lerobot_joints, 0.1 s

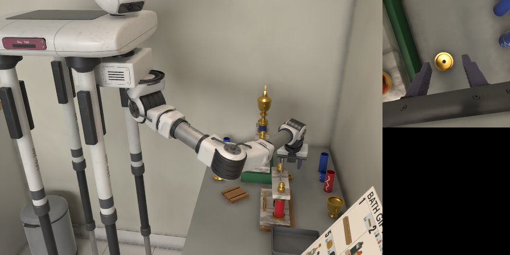R joints 37 77 -94 97 -93 65 -28, 754 205 71, 3 41 -91, 100 -7 0, 54. Torso joints 667. Base. Camera 625 -1096 856, -19 88 -44, 98 20 -3
{"j1.pos": 37.0, "j2.pos": 76.6, "j3.pos": -94.5, "j4.pos": 96.6, "j5.pos": -92.9, "j6.pos": 65.4, "j7.pos": -28.0, "grip.pos": 49, "t1.pos": 666.5, "forward.pos": 0.0, "left.pos": 0.0, "turn_left.pos": 0.0}

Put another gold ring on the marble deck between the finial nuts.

{"j1.pos": 36.3, "j2.pos": 74.8, "j3.pos": -95.2, "j4.pos": 96.0, "j5.pos": -92.2, "j6.pos": 64.5, "j7.pos": -33.2, "grip.pos": 49, "t1.pos": 666.6, "forward.pos": -0.2, "left.pos": -0.1, "turn_left.pos": 0.0}
